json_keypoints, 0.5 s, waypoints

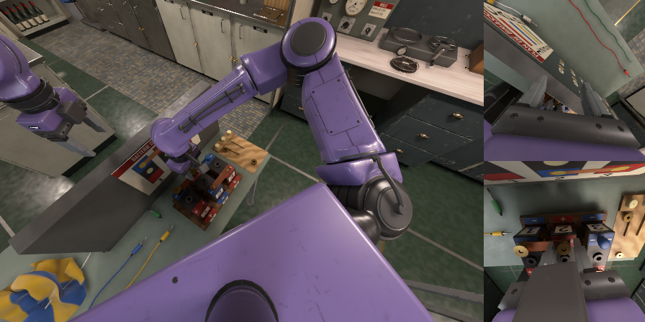R 397 14 143, -1 0 -100, 60 -80 0, 36. L 502 198 323, 0 0 -100, 88 -48 0, 66. Base. Head -27 62. Camera 108 -30 665, 42 -22 -88, -46 -89 0
{"right": {"points": [397.6, 14.3, 263.2, 380.1, 36.6, 143.3, 413.6, -8.3, 143.1]}, "left": {"points": [501.5, 198.2, 442.8, 539.7, 177.6, 323.0, 464.3, 218.6, 322.6]}, "base": [0.0, 0.0, 0.000], "head": [-0.480, 1.081]}

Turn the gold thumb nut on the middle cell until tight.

{"right": {"points": [396.9, 15.6, 263.2, 380.5, 17.5, 143.3, 412.1, 12.5, 143.2]}, "left": {"points": [501.1, 198.4, 443.2, 539.4, 177.7, 323.4, 463.9, 218.8, 323.0]}, "base": [0.2, 0.0, 0.000]}
